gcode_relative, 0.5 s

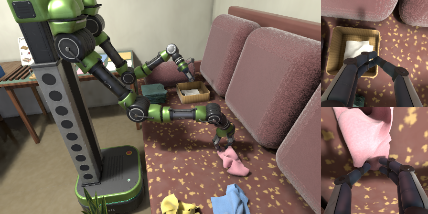R 704 -370 718, 1 0 -100, -100 4 -1, 19, tips 0 -18 145, 12 18 147, -12 18 147. L 670 123 881, 52 0 -85, 1 -100 0, 0, tips 0 6 144, 12 -3 146, -12 -2 146. Base. Camera 322 -1043 1454, 9 83 -55, 99 -14 -5

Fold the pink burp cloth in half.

T1 G91 G1 X3.6 Y-0.2 Z0.0 A0.0 B0.0 C0.0 S2.3
T1 M100 (thumb) 0.0 9.1 0.1
T1 M100 (index) 0.0 -8.8 0.1
T1 M100 (middle) 0.0 -9.3 0.1
